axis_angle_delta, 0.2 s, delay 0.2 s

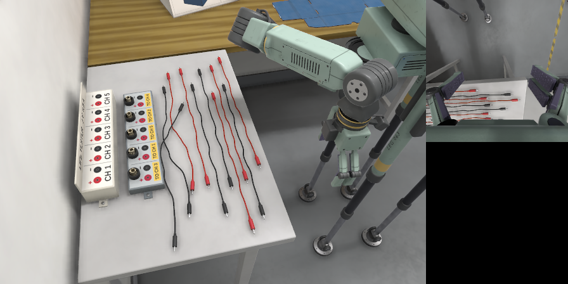R 398 263 133, 0 0 -100, 0 100 0, 120. Base. Camera 728 667 772, -7 -61 -79, -99 12 0

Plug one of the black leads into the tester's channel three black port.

position: 2.0 -2.1 0.3; rotation: 0.00 0.00 -1.00 7.1; gripper: 7.5
base: 0.0 0.0 0.0
